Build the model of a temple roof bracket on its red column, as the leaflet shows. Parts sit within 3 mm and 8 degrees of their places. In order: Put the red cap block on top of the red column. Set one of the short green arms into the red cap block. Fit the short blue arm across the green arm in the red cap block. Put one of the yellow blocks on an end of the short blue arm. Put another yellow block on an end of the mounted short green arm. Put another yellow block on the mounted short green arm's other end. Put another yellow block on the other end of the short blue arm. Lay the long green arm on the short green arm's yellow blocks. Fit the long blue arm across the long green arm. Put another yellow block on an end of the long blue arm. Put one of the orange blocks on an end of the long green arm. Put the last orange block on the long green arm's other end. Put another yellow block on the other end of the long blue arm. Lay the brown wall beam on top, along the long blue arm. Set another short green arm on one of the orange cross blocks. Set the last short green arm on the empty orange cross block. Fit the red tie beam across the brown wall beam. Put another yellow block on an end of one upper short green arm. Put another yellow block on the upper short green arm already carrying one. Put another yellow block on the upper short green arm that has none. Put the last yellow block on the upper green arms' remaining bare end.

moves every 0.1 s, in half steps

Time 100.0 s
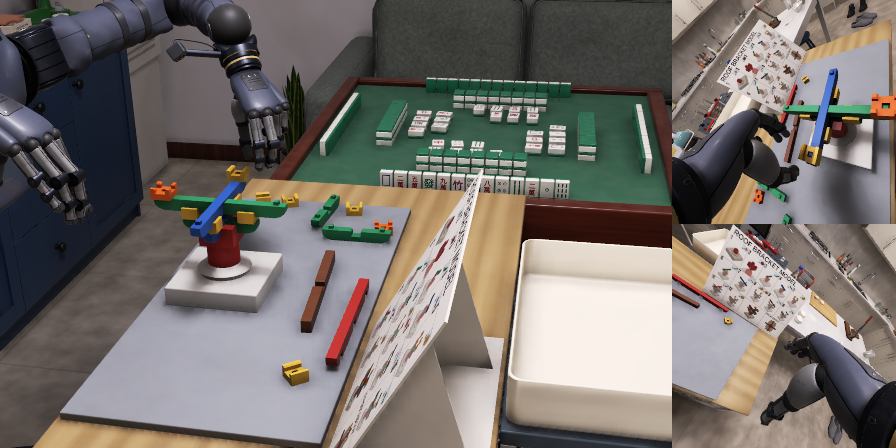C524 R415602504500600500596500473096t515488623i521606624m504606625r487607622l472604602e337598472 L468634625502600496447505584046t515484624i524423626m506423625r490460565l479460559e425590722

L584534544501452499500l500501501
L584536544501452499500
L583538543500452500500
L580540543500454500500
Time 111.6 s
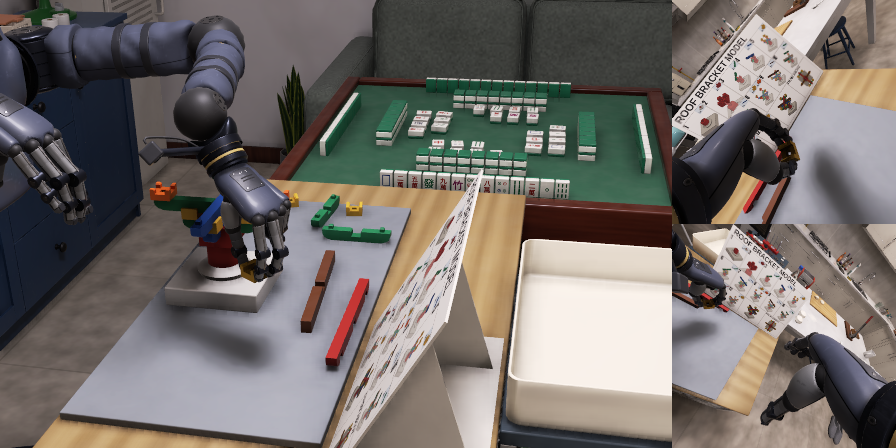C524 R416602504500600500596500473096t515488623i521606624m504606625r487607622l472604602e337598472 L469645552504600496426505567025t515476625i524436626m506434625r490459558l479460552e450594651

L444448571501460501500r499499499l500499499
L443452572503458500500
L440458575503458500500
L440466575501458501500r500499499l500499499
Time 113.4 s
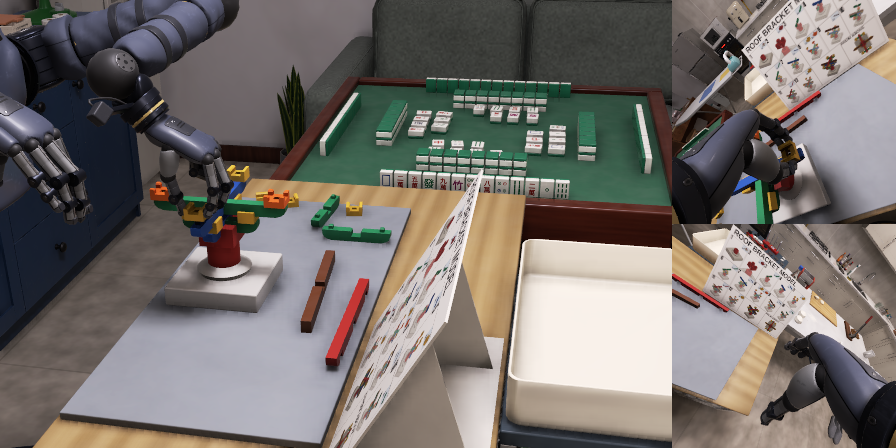C524 R415602504500600500596500473096t515488623i521606624m504606625r487607622l472604602e337598472 L448636578504600499402504517025t515476625i524436626m506434625r490458556l478458551e448579659

L499510499
L499510501500498500500
L500508503
L501504501500498500500
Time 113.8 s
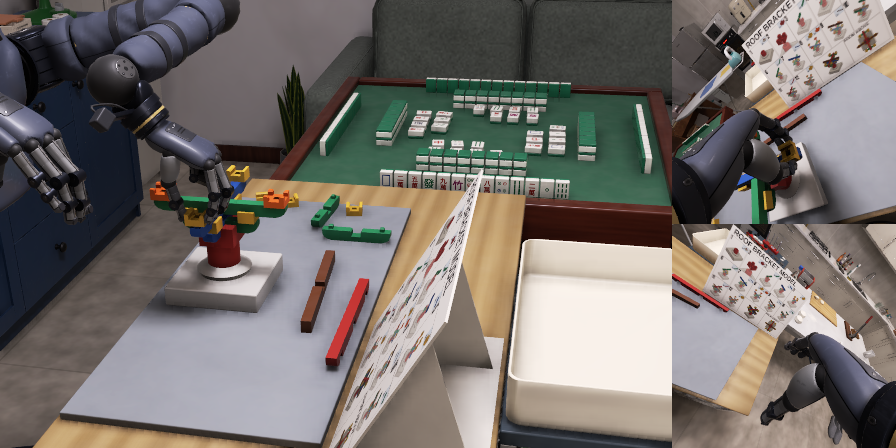C524 R415602504500600500596500473096t515488623i521606624m504606625r487607622l472604602e337598472 L448638578504600499401504515025t515476625i524436626m506434625r490458556l478458551e448580659

L501502501
hold
hold
hold
Lt501494499i499504499m500502499
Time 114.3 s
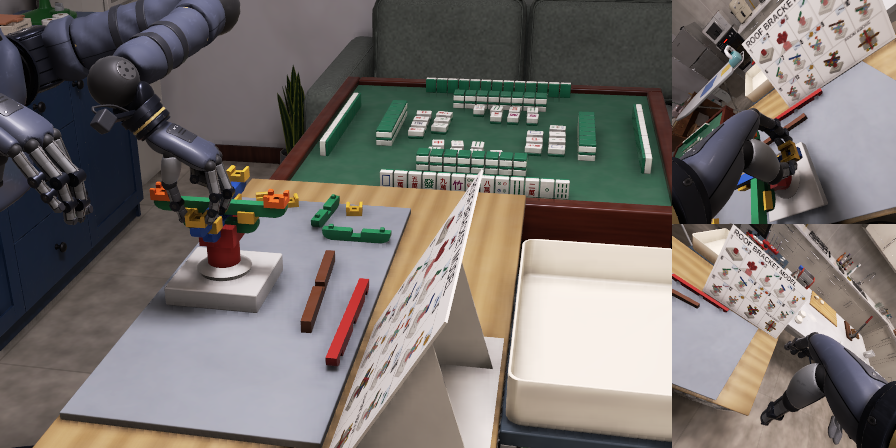C524 R416602504500600500596500473096t515488623i521606624m504606625r487607622l472604602e337598472 L448638578504600499401504515025t515476625i524436626m506434625r490458556l478458551e448580659

Lt499500500i500501500m500501500
Lt500501500i500498500m500498500
L500496500t500502500i500497500m500497500
L499478501t500503500i500496500m500496500
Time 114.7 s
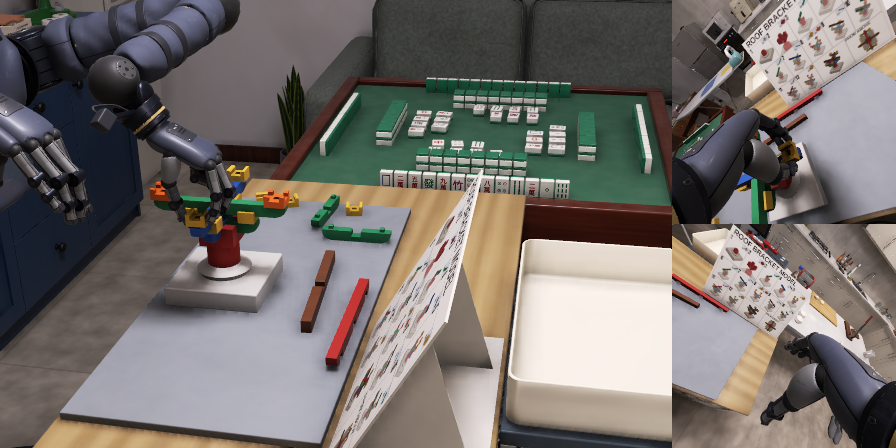C524 R416602504500600500596500473096t515488623i521606624m504606625r487607622l472604602e337598472 L448638578504600499401504515030t515478625i524433626m506432625r490458556l478458551e448580659

L503456503t500505500i500492500m500495500r500501502l500501501
L522446515496500502500t500502500m500496500r500503503l501503503
L541448529493500505500i500496499r500501506l500501504
L563460544491500510500r500500504l500501503e495498580
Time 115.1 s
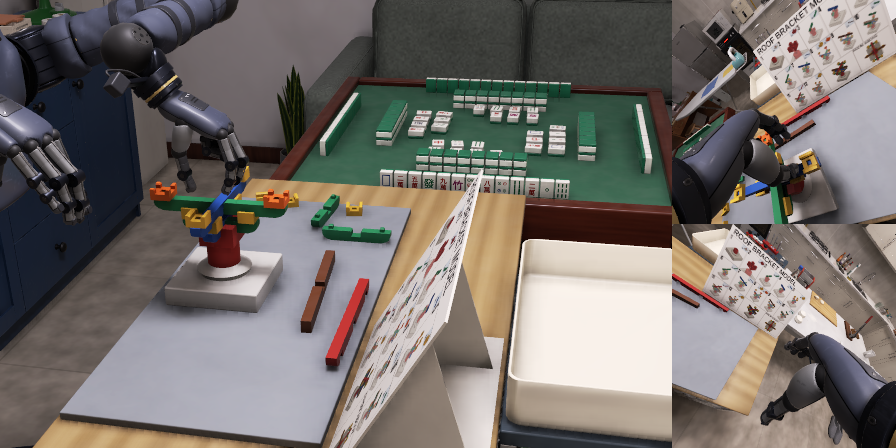C524 R415602504500600500596500473096t515488623i521606624m504606625r487607622l472604602e337598472 L454627582501600495401502515039t515481625i524426625m506427625r490460561l478460554e447577666

L576476553489502512500t500499500r500500503l500499504e494510587
L583492557488502510500r500500502l501501504
L583506557488500510500r500500502
L579522556488500510500r500500502l501501502
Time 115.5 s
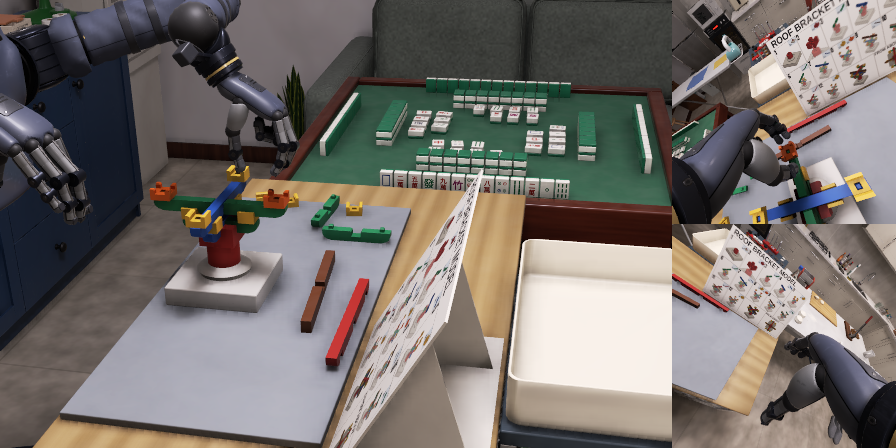C524 R415602504500600500596500473096t515488623i521606624m504606625r487607622l472604602e336597472 L472626594493599487401495516038t515480625i524426625m506427625r490460564l479461559e446582684

L575534552489502509500r500500502
L570550548491502510500r500500502
L561562542492500509500
L551576536492500506500e493540529
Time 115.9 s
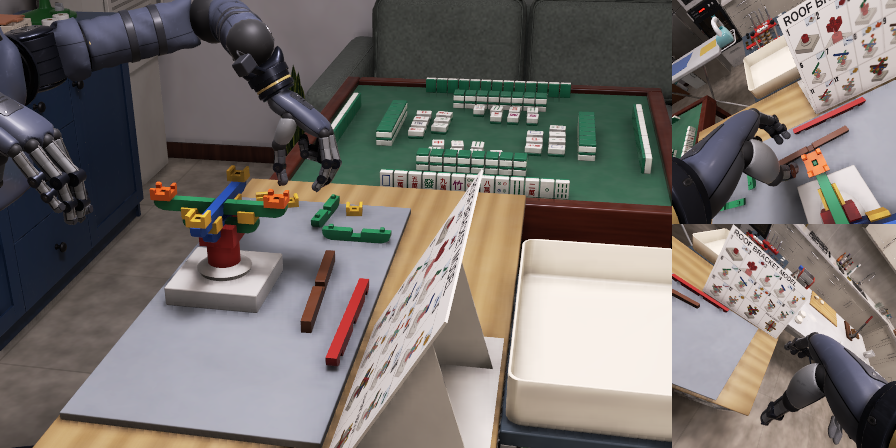C524 R416602504500600500596500473096t515488623i521606624m504606625r487607622l472604602e336597472 L486638604485597480402489517038t515480625i524426625m506427625r490460566l479461559e444592694

L542584528493500505500e494536522
L531590520
L520592513496500502500
L513590509
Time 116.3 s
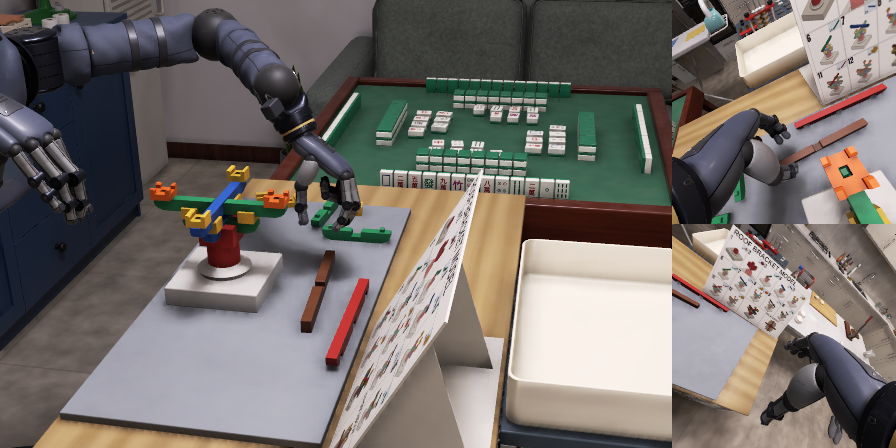C524 R416602504500600500596500473096t515488623i521606624m504606625r487607622l472604602e337598472 L492657607483596477403487518038t515480625i524426625m506427625r490460566l479461559e444601697

L506580505
L501556501
L500530500
hold
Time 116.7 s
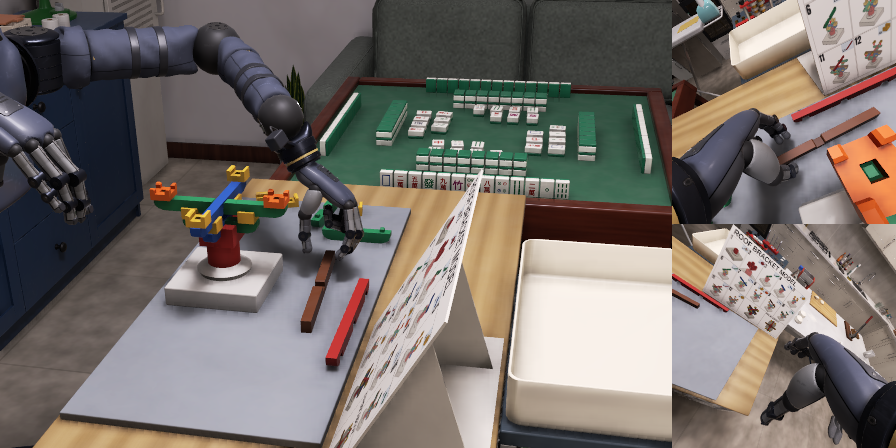C524 R416602504500600500596500473096t515488623i521606624m504606625r487607622l472604602e337598472 L493668608483596477403487518038t515480625i524426625m506427625r490460566l479461559e444607697

hold
hold
L500500500
L500504500t500494499i500503500m500504500
L500520500i500504500m500505500
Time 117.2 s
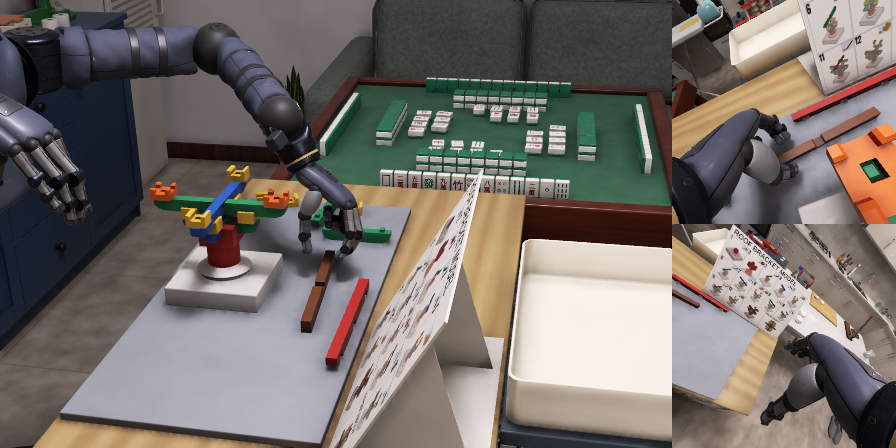C524 R416602504500600500596500473096t515488623i521606624m504606625r487607622l472604602e337598472 L493668608483596476402487518036t515479625i524427625m506428625r490460566l479461559e444607697

L500536500499500501500t500494500i500504500m500505500e501510496
L500540500i500504500m500503500
L500532500t500501500i500501500m500501500
L500518500t501496499i500502500m500503499r500500499
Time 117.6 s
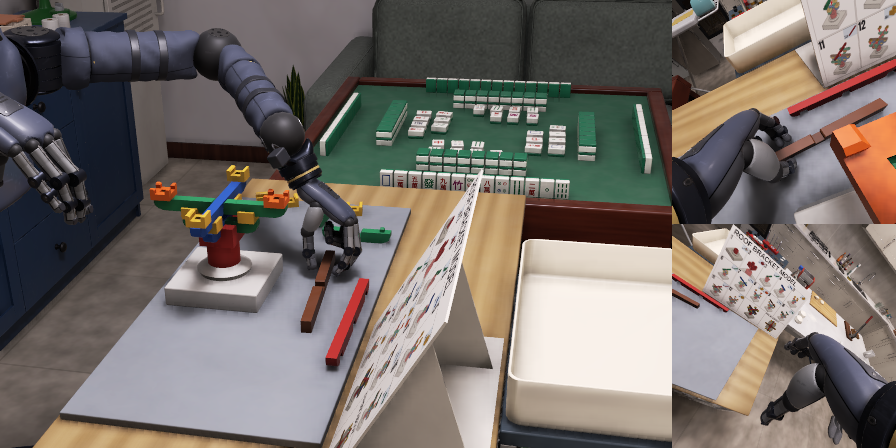C524 R416602504500600500596500473096t515488623i521606624m504606625r487607622l472604602e337598472 L493676608482595476403486518026t515474624i524432625m506433625r490460566l479461559e444610696

Lt500499500i500502500m500501500r500500501
Lt500497500i500501500m500501500r500499500
Lt500493499i500502500m500503500r500499498l500500498
Lt500497500i500503500r499500500l500500501
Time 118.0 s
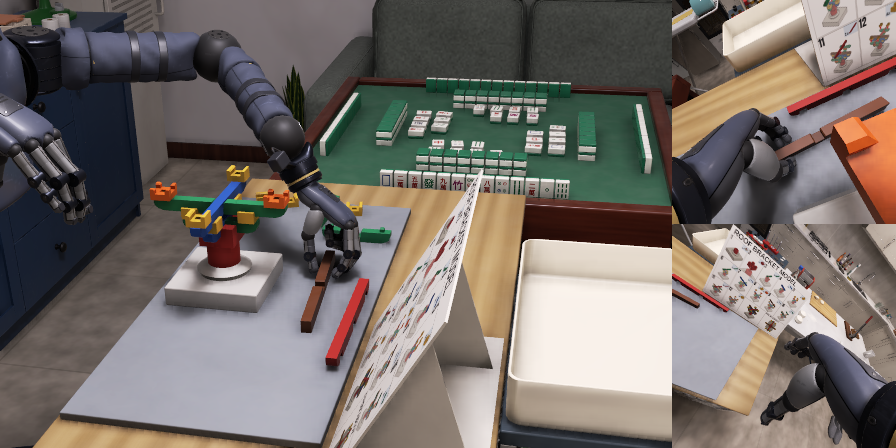C524 R415602504500600500596500473096t515488623i521606624m504606625r487607622l472604602e337598472 L493676608482595476403486518020t515470624i524433625m506435625r490459565l479461559e444610696

Lt500497500i500504500m500504500r500501501l500500501
Lt500498501i500504501m500504501
Li500504500m500504500
Lt500502500i500505500m500499500
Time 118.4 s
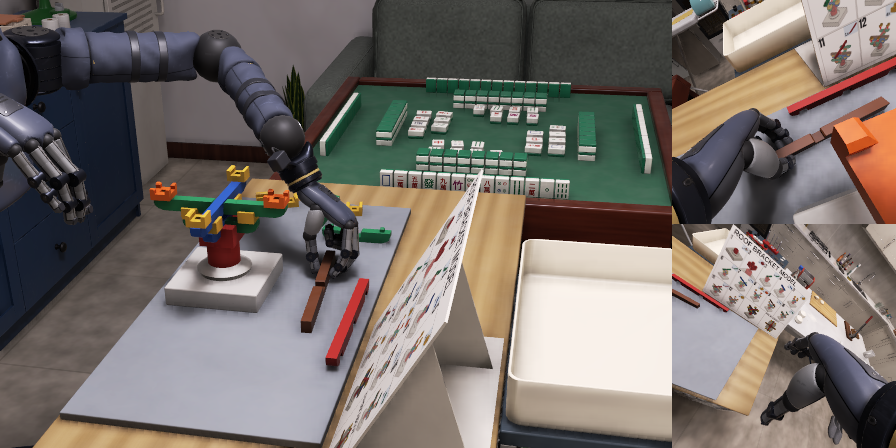C524 R415602504500600500596500473096t515488623i521606624m504606625r487607622l472604602e337598472 L493676608482595476403487518014t515468625i524438626m506439626r490460566l479461560e444610696

Li500506500
Lt500494498i500501499m500503499
Lt501486496i499503498m500507498r500499498l500500498
Lt502480494i499505497m500509497r500500497l501500497
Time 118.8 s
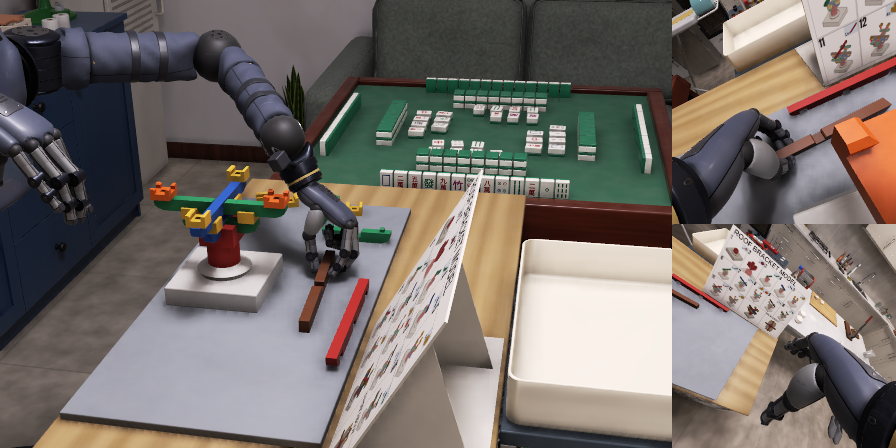C524 R416602504500600500596500473096t515488623i521606624m504606625r487607622l472604602e337598472 L493676608482595476403487518012t515467624i524440625m506440625r490460566l479461559e444610696

Lt502481494i498508497r500500497
L500498500i498509497m499509496r500500497l501499497
L500480500t501484495r500500497
L500456500r500500497l500500498
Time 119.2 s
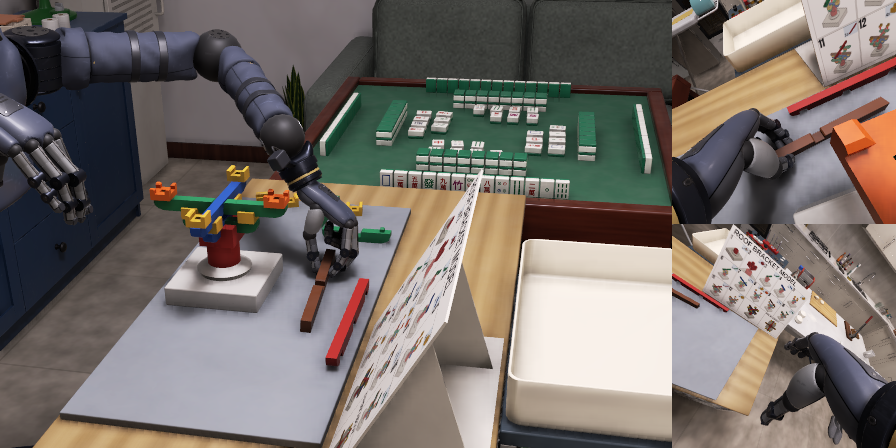C524 R416602504500600500596500473096t515488623i521606624m504606625r487607622l472604602e337598472 L493675608482595476403486518011t515466624i523439625m506440625r490460562l479460555e444610696

L500434500r500500497l500500498
L499422501
L500418500r500499497l500499498e502458504
L499418499
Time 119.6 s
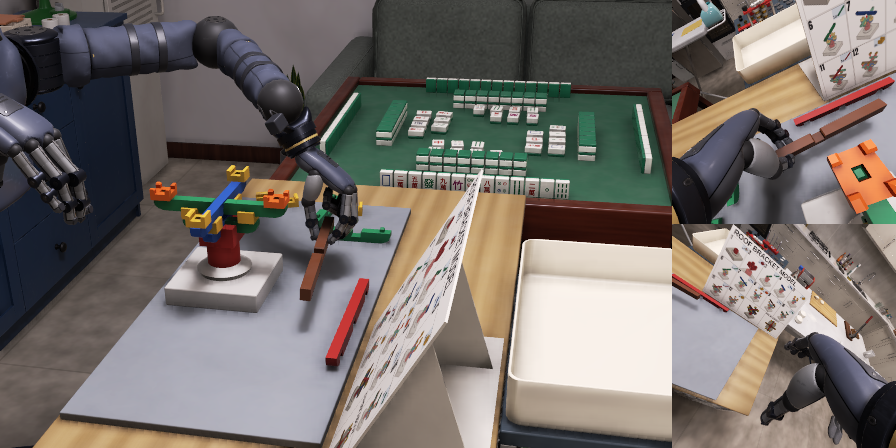C524 R416602504500600500596500473096t515488623i521606624m504606625r487607622l472604602e337598472 L493659608483595476403487518011t515466624i523439625m506440625r490460559l479460553e443603698

L497416500
L492416503r499499499l500499499
L479412505
L465410506500502497500e488460516
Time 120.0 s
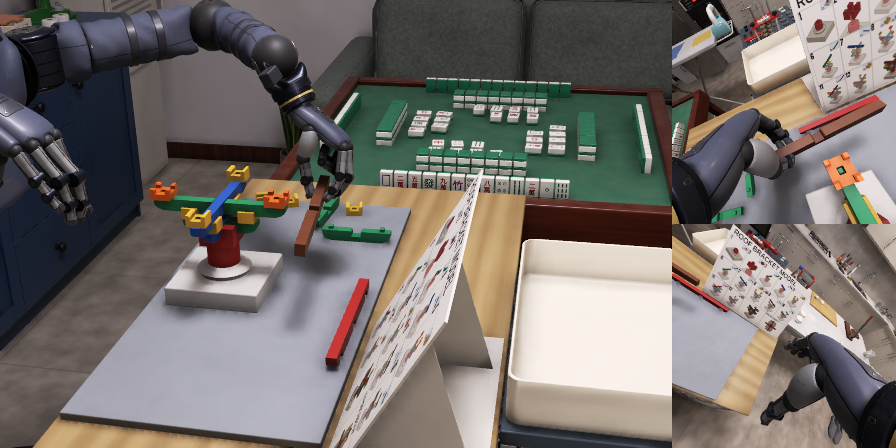C524 R416602504500600500596500473096t515488623i521606624m504606625r487607622l472604602e337598472 L491641608483595476403487518011t515466624i523439625m506440625r490459557l478459552e442595699

L448418510r500499499l500499499e484460521
L431432513500502497500e479468529
L416454515500504494500e475480537
L407474519500504494500e473488538
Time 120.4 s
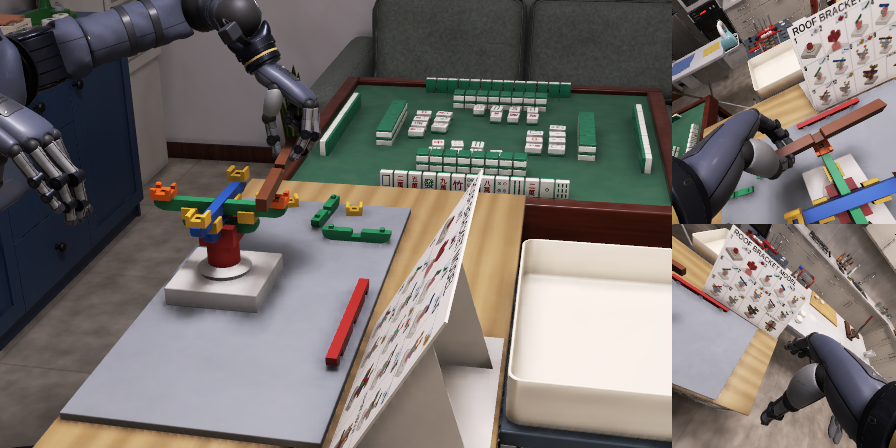C524 R416602504500600500596500473096t515488623i521606624m504606625r487607622l472604602e337598472 L477626611486596476402491520011t515466624i523440625m506440625r490458556l478458551e438588705

L405498519500504494500e475498537
L409518517500504494500e476504535
L434532513500504497500
L464534507499502499500
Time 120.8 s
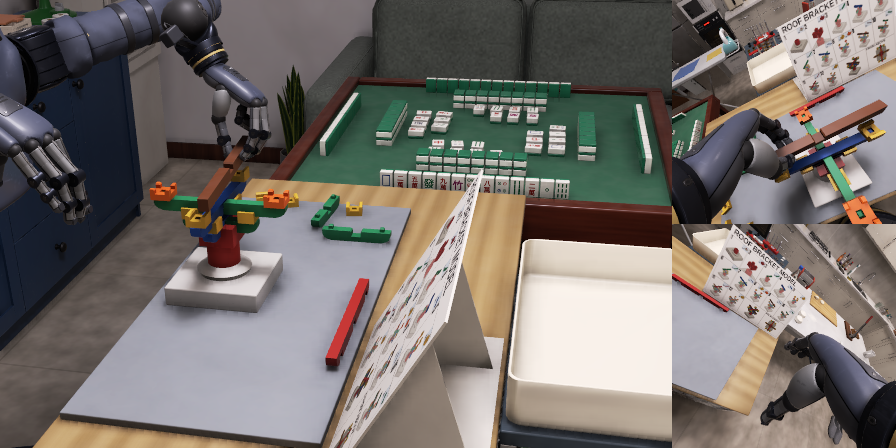C524 R415602504500600500596500473096t515488623i521606624m504606625r487607622l472604602e337598472 L459628615490597476403495522011t515466624i523440625m506440625r490458556l478458551e433589713

L485524502
L494510500
hold
hold
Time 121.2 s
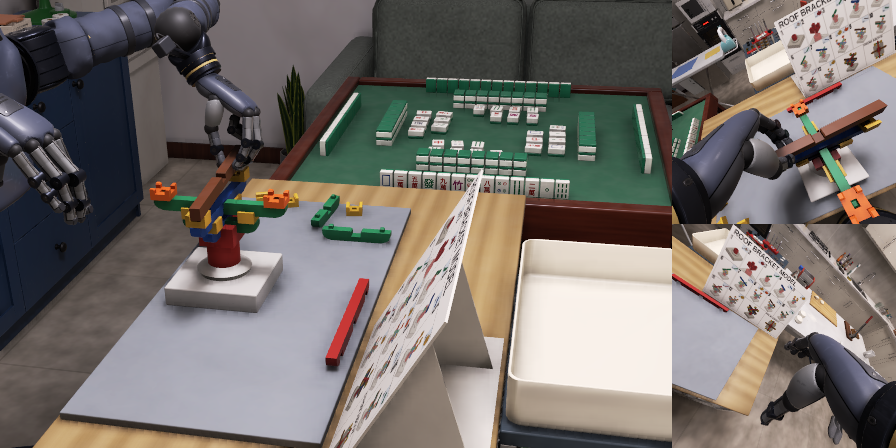C524 R416602504500600500596500473096t515488623i521606624m504606625r487607622l472604602e337598472 L456632615490596476403495522011t515466624i523440625m506440625r490458556l478458551e433590714

hold
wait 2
L500498500496504502500
L500498500493508505500
L501500501
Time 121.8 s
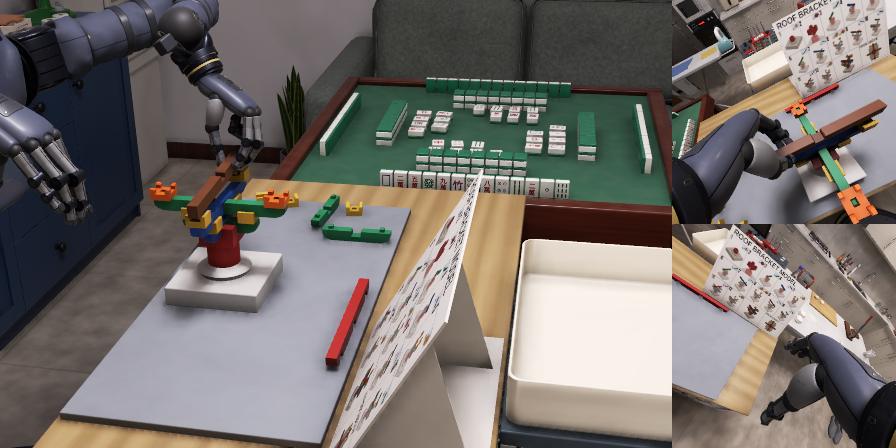C524 R415602504500600500596500473096t515488623i521606624m504606625r487607622l472604602e337598472 L456631615487596474403494525011t515466624i523440625m506440625r490458556l478458551e432591715

L500504500497502500500
L500508500
L500512500
L499514501499498501500
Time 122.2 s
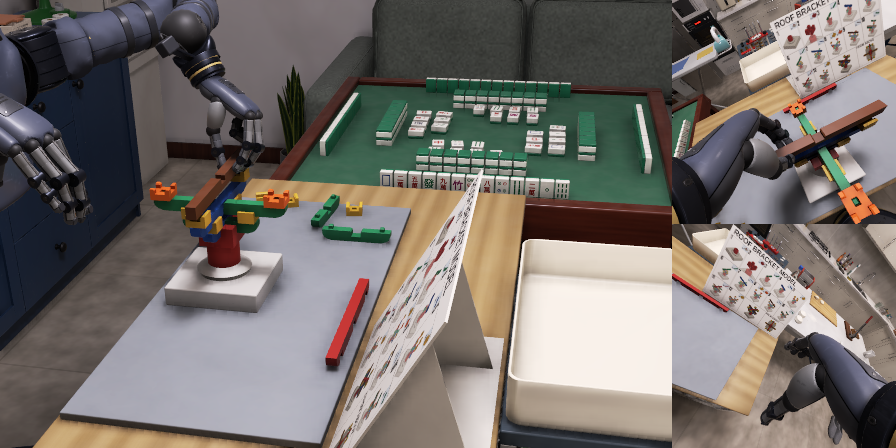C524 R416602504500600500596500473096t515488623i521606624m504606625r487607622l472604602e337598472 L457633615487595473404494526011t515466624i523440625m506440625r490458556l478458551e431592715

L497514503
L499508501
hold
hold
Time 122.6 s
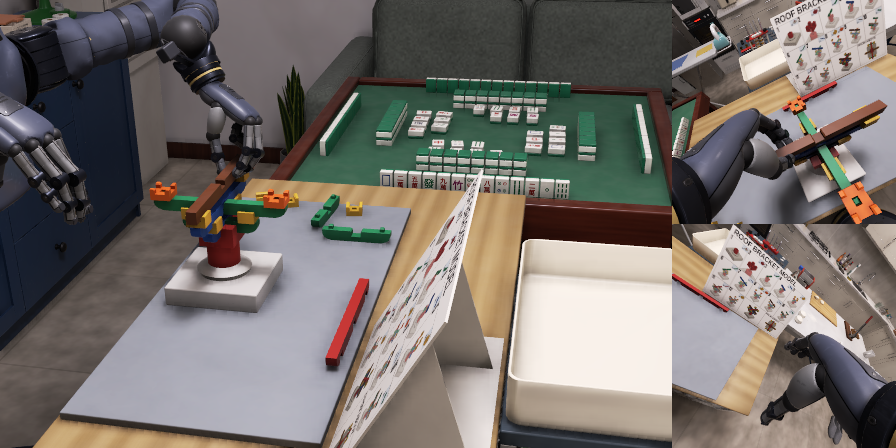C524 R416602504500600500596500473096t515488623i521606624m504606625r487607622l472604602e337598472 L456635615487595472404494526011t515466624i523440625m506440625r490458556l478458551e431593716

hold
hold
L500500500t500492498i500504499m500505498
L500502500t499500500i500501500m500501500
Lt500501500i500498500m500498500
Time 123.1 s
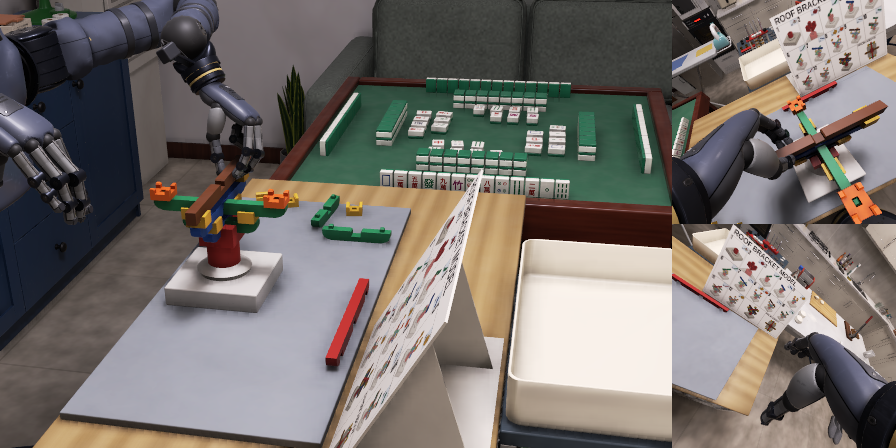C524 R416602504500600500596500473096t515488623i521606624m504606625r487607622l472604602e337598472 L456635615487595472404494526013t515468625i524439625m506439625r490458556l478458551e431593716

L499496501t500502500i500497500m500497500
L499476501t500503500i500496500m500496500
L500456503t500507500i500493500m500493500r500501502l500501501
L514452518503500497500i500495500r500503503l501502505
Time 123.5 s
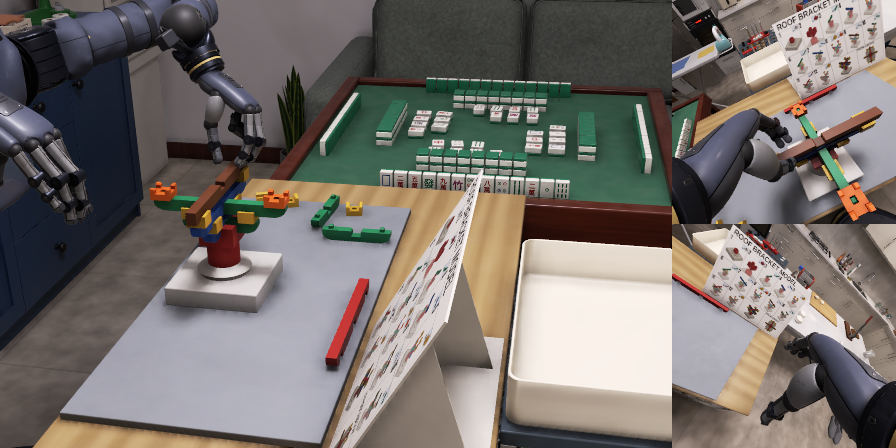C524 R416602504500600500596500473096t515488623i521606624m504606625r487607622l472604602e337598472 L457629616487595472403494526025t515473625i524433625m506433625r490459557l478458552e431592716

L530462538508502494500r500501506l500501503
L544490556511502494500i500499500r500501504l501502505
L550518567512502492500r500500503l500500503
L550536570512502492500r500500502l500500502e468514533
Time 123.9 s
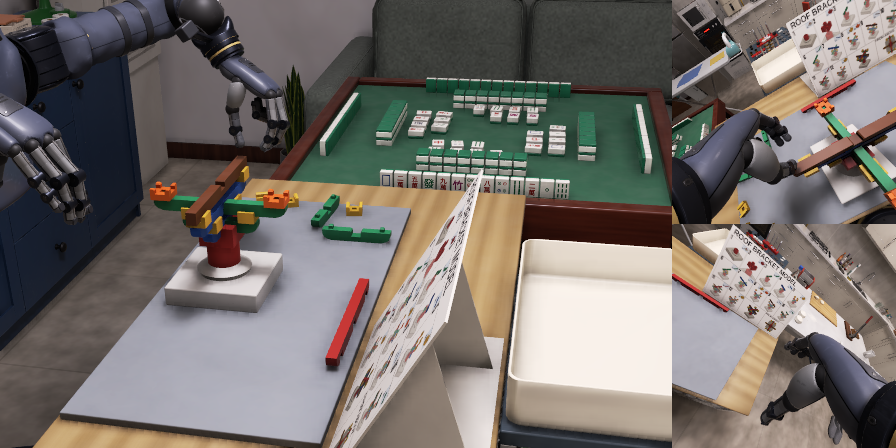C524 R416602504500600500596500473096t515488623i521606624m504606625r487607622l472604602e337598472 L466629628492598480404497527029t515475624i524431625m506431625r490460562l478460557e426592721

L548542566512502492500r500500502l500500502
L548548563511502491500r500500502
L545554560511504491500r500500502
L544558559512502492500r500500502
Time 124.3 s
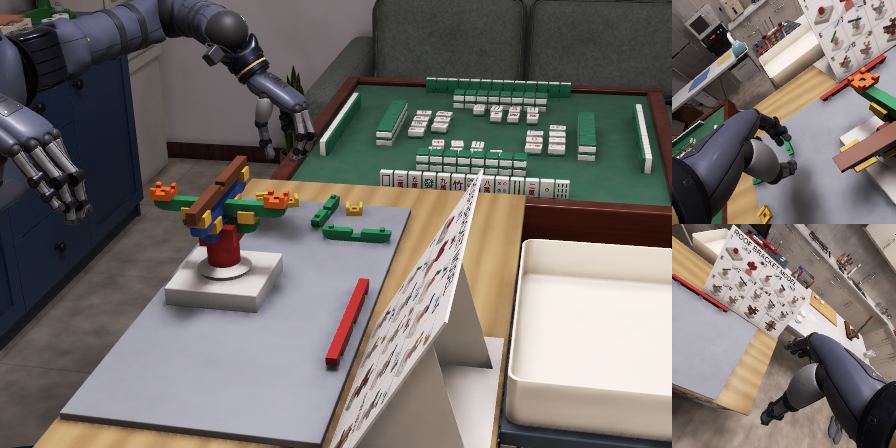C524 R415602504500600500596500473096t515488623i521606624m504606625r487607622l472604602e337598472 L477640642497599489404500529029t515475624i524431625m506431625r490460565l478460559e420597727

L541562556511502494500l501501501
L538566553510502492500
L535570551510502492500
L532576542508502494500
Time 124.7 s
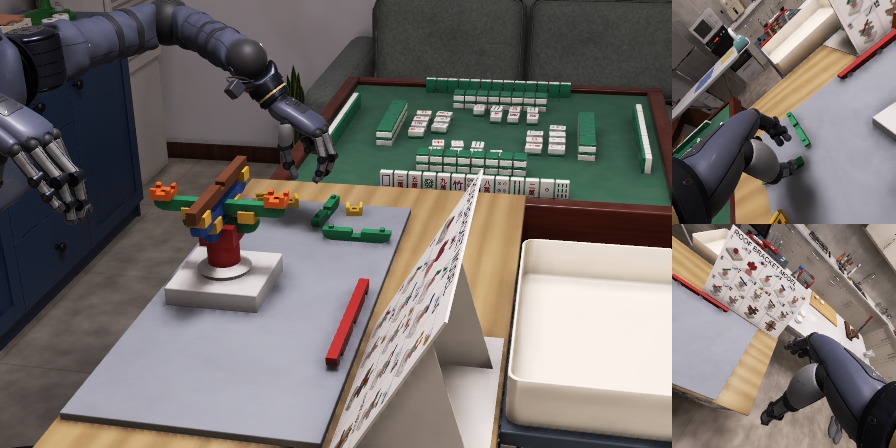C524 R415602504500600500596500473096t515488623i521606624m504606625r487607622l472604602e337598472 L486654654502600496405503530029t515475624i524431625m506431625r490460566l479461560e416601730

L526578534505500494500
L517568523504500496500e499512501
L508550512e504502498
L503526503e503502497
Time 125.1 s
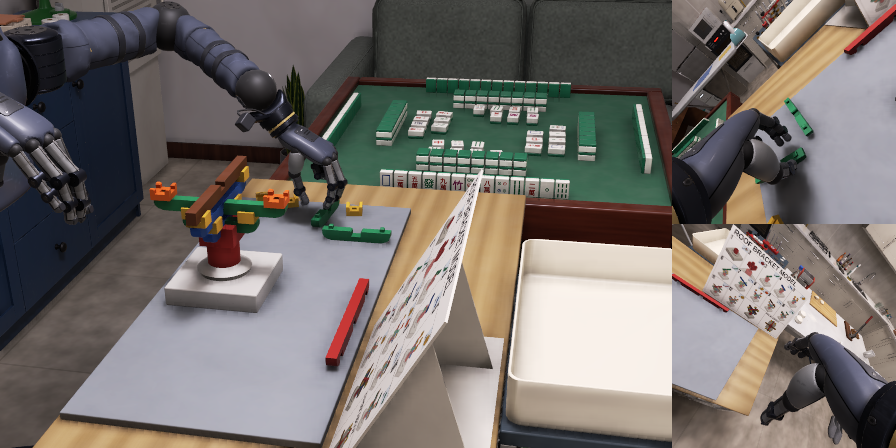C524 R416602504500600500596500473096t515488623i521606624m504606625r487607622l472604602e337598472 L489668658504600499405504531029t515475624i524431625m506431625r490460566l479461560e416603730

hold
hold
hold
L500518500t500495500i500504500m500504500
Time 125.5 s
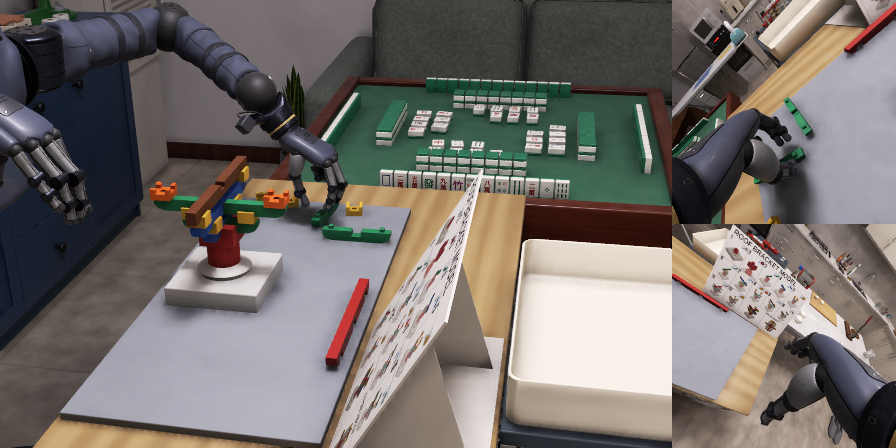C524 R415602504500600500596500473096t515488623i521606624m504606625r487607622l472604602e336597472 L489668658504600499405504531029t515475624i524431625m506431625r490460566l479461560e416604730

L501536499i500505500m500505500
L501540499t500495500i500505500m500505500
L500530500t500495500i500505500m500505500
L499518501t500496500i500505500m500505500
